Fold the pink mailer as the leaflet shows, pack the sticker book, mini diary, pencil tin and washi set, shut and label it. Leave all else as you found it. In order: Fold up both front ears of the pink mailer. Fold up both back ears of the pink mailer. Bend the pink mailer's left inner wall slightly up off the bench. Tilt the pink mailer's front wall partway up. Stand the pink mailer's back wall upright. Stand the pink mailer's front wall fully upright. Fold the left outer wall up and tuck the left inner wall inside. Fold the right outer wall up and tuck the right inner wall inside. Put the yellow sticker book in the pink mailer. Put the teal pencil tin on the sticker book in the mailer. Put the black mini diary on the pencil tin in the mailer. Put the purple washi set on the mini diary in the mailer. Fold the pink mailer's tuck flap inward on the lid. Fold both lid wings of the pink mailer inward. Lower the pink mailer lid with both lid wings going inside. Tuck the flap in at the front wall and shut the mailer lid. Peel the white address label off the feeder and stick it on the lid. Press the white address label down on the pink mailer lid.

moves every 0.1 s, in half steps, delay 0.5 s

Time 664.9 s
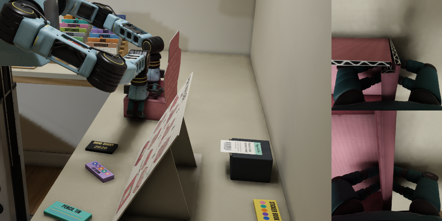C522 R480660627500600500480500402015t519480609i519511610m481512609r481480609e461593554 L491662683500600500518500598003t519511608i519491607m481491606r481510608e432588729

Rt500506495i500489492m500489492r500512491
hold
R497498501
Ri500489491r500513490
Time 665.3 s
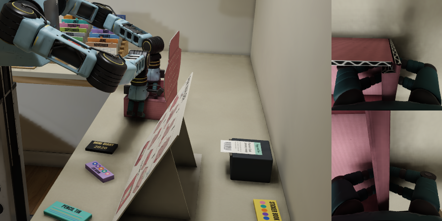C522 R480660626500600500480500402004t519486606i519506606m481507605r481486606e460593553 L491662683500600499518501598003t519511608i519491607m481491606r481510608e432588729

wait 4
Rt500507494
hold
Rm500489492
Ri500489492r500513489
hold
hold
R498500499t500504496i500492495m500493495r500510492
R498504499t500501498i500496499m500497499r500506496
R498510499t500500499i500499500m500499500r500503497
R498514499t500499500i500500501m500500501r500502498
R498516499t500499500i500501501m500501501r500501498
R498520499t500499500i500501501m500502502r500500499
R498520499t500499500i500501501r500499500
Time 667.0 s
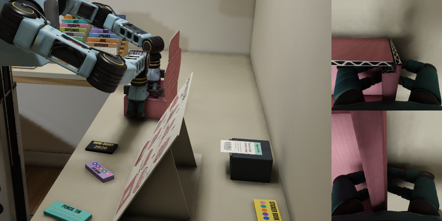C522 R480660626500600500480500402004t519486606i519506606m481506606r481487606e460593553 L491662683500600499518501598003t519511608i519491607m481491606r481510608e432588729

R496522498t500498501i500500499m500501500r500498502
R496522498i500500499
R497520497i500500499r500498502
R497510497t500500501i500499500m500498500r500501501
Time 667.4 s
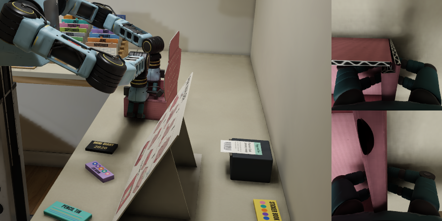C522 R480662626500600500480500402007t519484607i519508607m481508607r481486605e460594553 L491662683500600499518501598003t519511608i519491607m481491606r481510608e432588729

R497502497r500501501
R497500497m500499500
hold
L497500497
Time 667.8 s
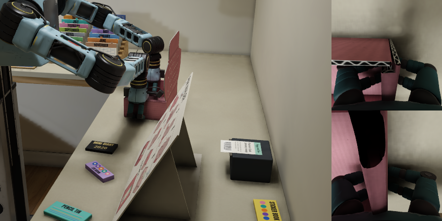C522 R480662626500600501480501402009t519483607i519509607m481509607r481484607e460594553 L491662683500600499518501598003t519511608i519491607m481491606r481510608e433588729

Ri500498500m500499500
R498502499
hold
R498498499i500500499
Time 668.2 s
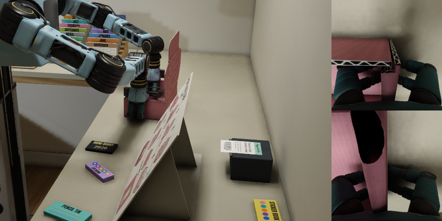C522 R480662626500600501480501402009t519483608i519509607m481509608r481484608e460594553 L491662683500600499518501598003t519511608i519491607m481491606r481510608e432588729

R497492501t500499501i500505501m500504501r500499501
R497488503t500498501i500510501m500509501r500497501
Rt500497501i500511501m500511501r500496501
hold
R499496497m500505500r500498500
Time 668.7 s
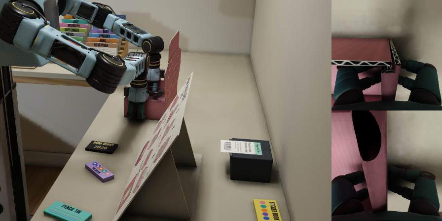C522 R480662626500600501480500402008t519483608i519508608m481508608r481484608e460594553 L491662683500600499518501598003t519511608i519491607m481491606r481510608e432588729

R499498497
hold
hold
Ri500495500m500495500r500505500
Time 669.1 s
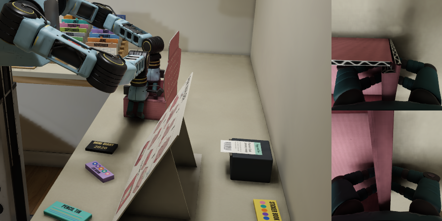C522 R480660627500600500480500402018t519481609i519515609m481515609r481481609e460593553 L491662683500600499518501598003t519511608i519491607m481491606r481510608e432588729

hold
Ri500495500m500495500r500501500
Ri500495500m500495500r500499499
Ri500495500m500495500
Ri500495500m500495500
